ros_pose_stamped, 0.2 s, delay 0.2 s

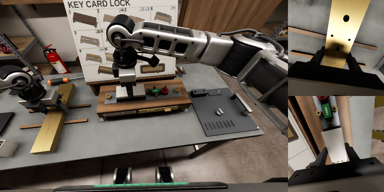R 404 46 135, 0 0 -100, -99 -10 0, 56. L 371 381 24, 0 0 -100, 10 -99 0, 66. Base. Head -1 53. Camera 114 -2 469, 60 -1 -80, -2 -100 0
right_pose: {position: {x: 0.4039, y: 0.0457, z: 0.1354}, orientation: {x: -0.742, y: 0.670, z: 0.000, w: 0.001}}
right_gripper: {position: 0.0557}
left_pose: {position: {x: 0.3709, y: 0.3810, z: 0.0239}, orientation: {x: -0.999, y: -0.052, z: 0.002, w: 0.002}}
left_gripper: {position: 0.0658}
base: {forward: 0.0000, left: 0.0000, turn_left: 0.000}
head: {pan: -0.022, tilt: 0.922}

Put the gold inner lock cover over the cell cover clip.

right_pose: {position: {x: 0.4027, y: 0.0460, z: 0.1325}, orientation: {x: -0.742, y: 0.670, z: -0.017, w: 0.020}}
right_gripper: {position: 0.0457}
left_pose: {position: {x: 0.3708, y: 0.3808, z: 0.0240}, orientation: {x: -0.999, y: -0.052, z: 0.001, w: 0.001}}
left_gripper: {position: 0.0556}
base: {forward: -0.0001, left: 0.0000, turn_left: 0.000}
